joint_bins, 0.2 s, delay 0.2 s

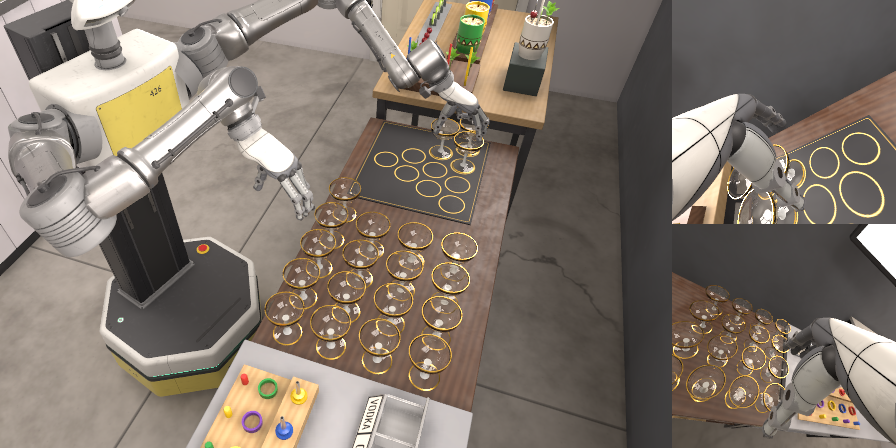R joints 97 46 -60 105 -108 97 -103, 562 -21 324, 0 0 -100, 100 0 0, 104, tips 9 -10 133, 25 112 135, 7 113 135, -11 113 131. L joints 96 87 -115 97 67 -42 69, 691 564 176, 1 1 -100, -91 -40 -1, 101, tips 9 8 134, 26 -110 135, 7 -110 135, -11 -44 71. Torso joints 588. Base. Camera 1093 -596 1043, -40 57 -72, 82 57 0

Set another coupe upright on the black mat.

128 128 128 128 128 128 128 255 128 128 128 128 128 128 128 128 128 128 128 128 129 126 128 145 115 131 132 249 128 128 128 128 128 128 128 128 128 128 128 128 128 128 128 128
